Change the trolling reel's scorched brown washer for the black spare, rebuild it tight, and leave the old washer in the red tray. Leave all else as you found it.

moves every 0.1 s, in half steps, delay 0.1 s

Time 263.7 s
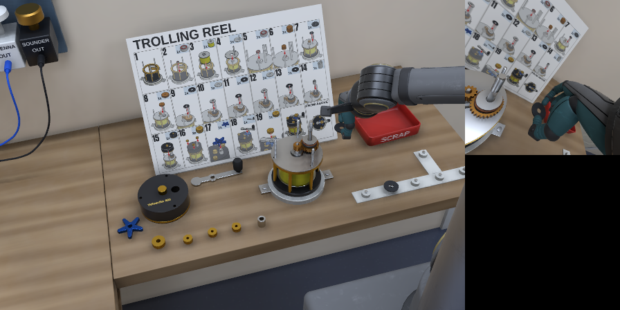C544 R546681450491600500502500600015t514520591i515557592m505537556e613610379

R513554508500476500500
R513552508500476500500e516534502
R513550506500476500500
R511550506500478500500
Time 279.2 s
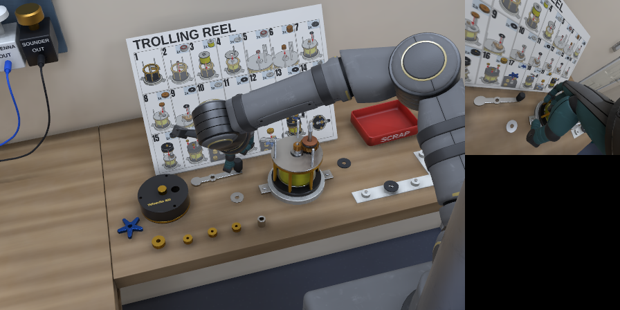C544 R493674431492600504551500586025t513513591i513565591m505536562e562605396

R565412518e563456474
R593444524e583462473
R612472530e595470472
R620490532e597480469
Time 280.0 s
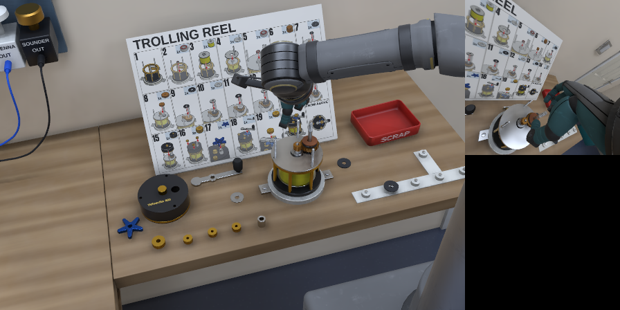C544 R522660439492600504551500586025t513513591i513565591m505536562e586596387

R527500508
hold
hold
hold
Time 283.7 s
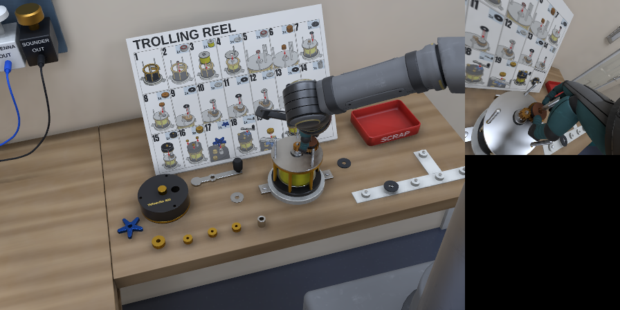C544 R529679441493600504551500586015t514520591i514557592m505537556e589602391

R500474502
R500456502
R500444500
R500438500e507480481
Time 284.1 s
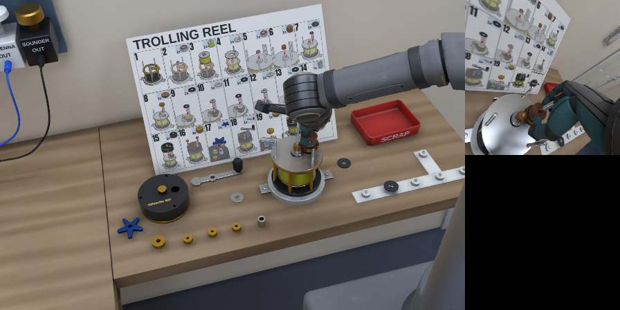C544 R529674441493600504551500586014t514520591i514557592m505536556e590600389

R500438500e508482483
R500444500e506486485
R500454502
R500470502
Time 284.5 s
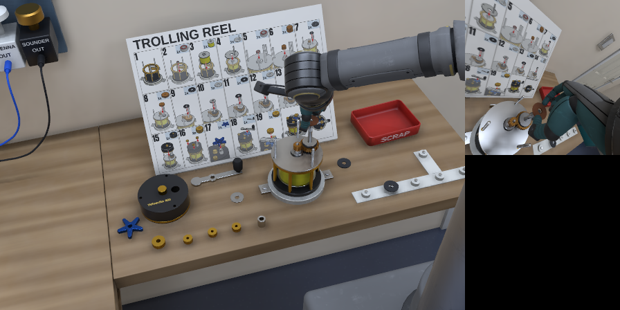C544 R528664441492600504551500586014t514520591i514557592m505536556e591597386

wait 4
R502500500
hold
hold
hold
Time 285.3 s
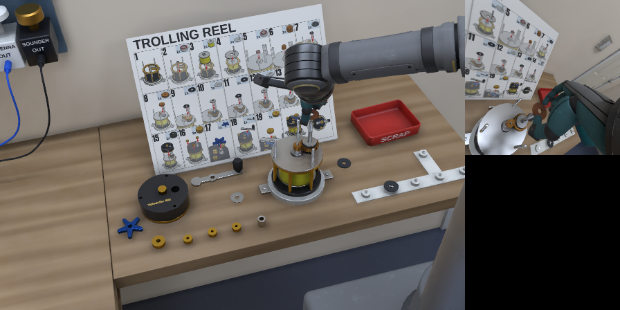C544 R529662441493600504551500586014t514520591i514557592m505536556e591596385

R512500510
R523500519
R535500529
R541500532
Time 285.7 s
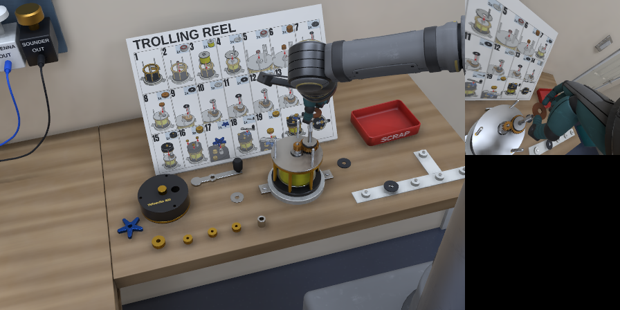C544 R531662443493600504551500586014t514520591i514557592m505536556e593596385

R544502536e525510494
R546504538e526512496
R546510538e524514498
R544514536e522512499
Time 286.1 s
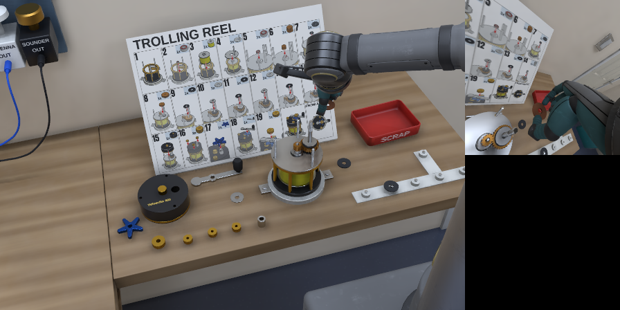C544 R539663449492600504551500586014t514520591i514557592m505536556e597598384

R544520534e520514499
R542522534502498500500
R539526533
R539528531
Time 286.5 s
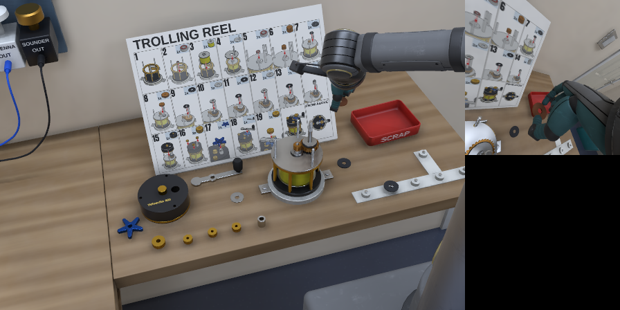C544 R545666454493600504551500586014t514520591i514557592m505536556e599600384

R539530531
R539530531
R539532531
R537530531
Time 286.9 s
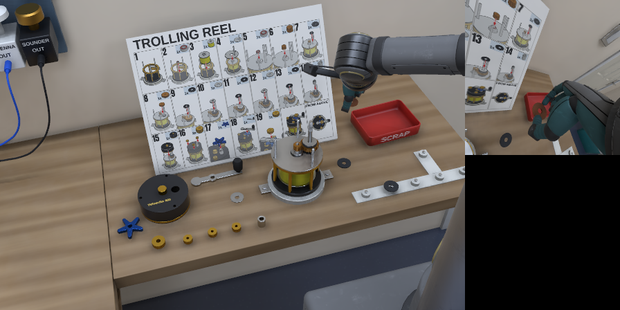C544 R552672460493600504550500586014t514520591i514557592m505536556e602603384

R539530533500498500500e515526508
R537530531
R539530531
R537530531
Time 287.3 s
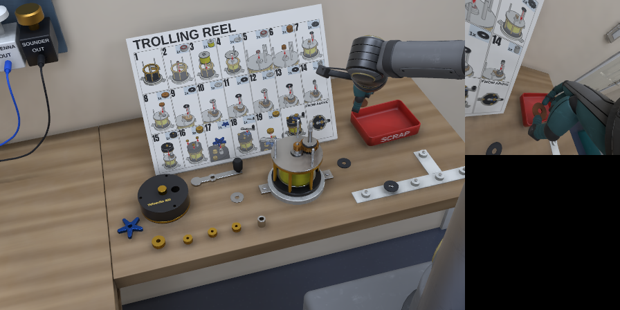C544 R559677465492600504549500587014t514520591i514557592m505536556e604607385

R539530531
R537530531
R539532531
R537532531
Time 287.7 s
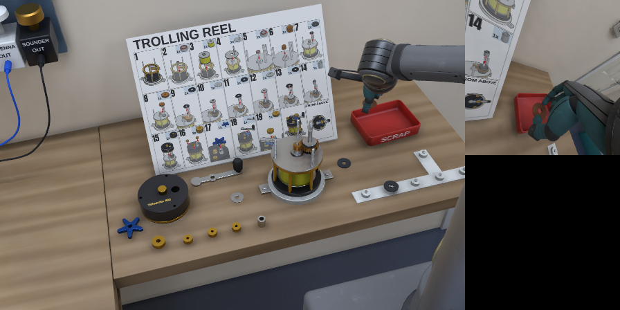C544 R564682470492600504549500587014t514520591i514557592m505536556e605610386

R539530531e507528509
R539530531e509530507
R539530531502498500500
R537530531
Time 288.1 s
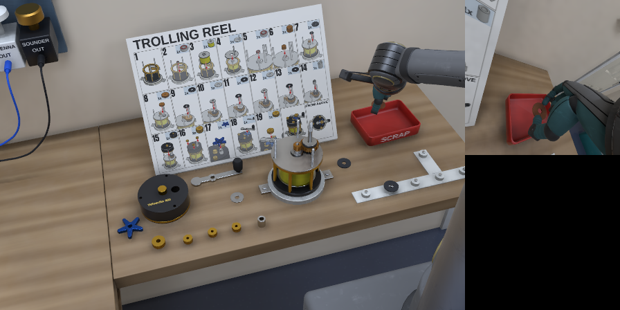C544 R571687475492600504549500587014t514520591i514557592m505536556e606614388

R535526529
R530524524
R519514515500500500500
R509508507
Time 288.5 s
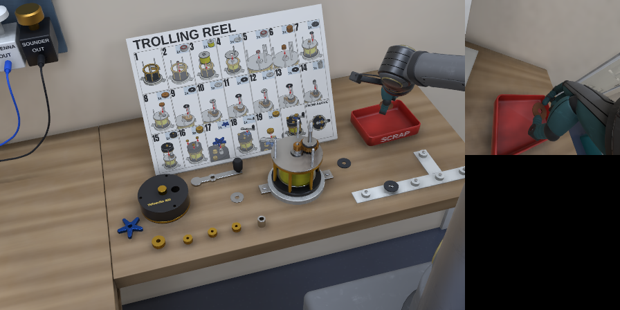C544 R577692480493600505549500587014t514520591i514557592m505536556e607619389

hold
Rt499501499
hold
hold
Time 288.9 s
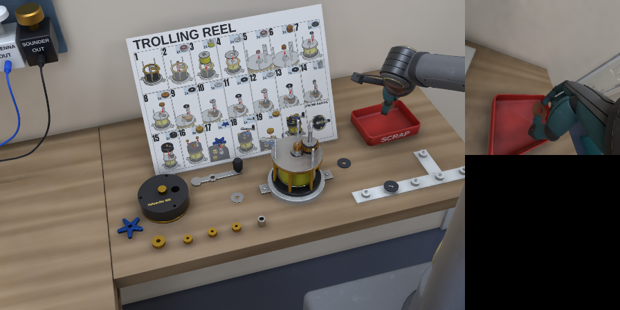C544 R577692480493600504549500587014t514520591i514557592m505536556e607619389

hold
hold
R498498502
hold
hold
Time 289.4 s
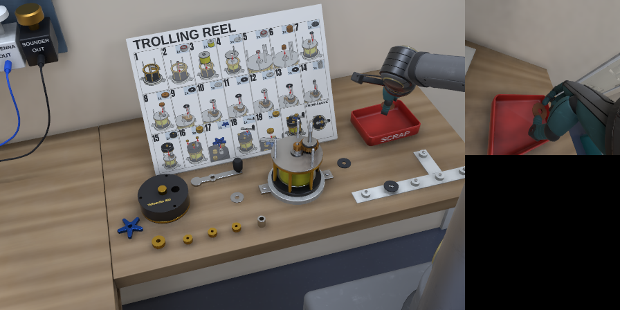C544 R577692480493600504549500587015t514520590i514557592m505536556e607619389

hold
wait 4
R498512500
R498526502
R496542503
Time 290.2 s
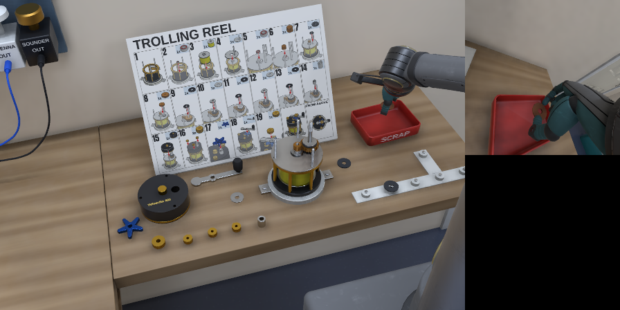C544 R577694480493600504549500587015t514520590i514557592m505536556e606620390

R498550502
R498554500e500532510
R500550500
R500542500
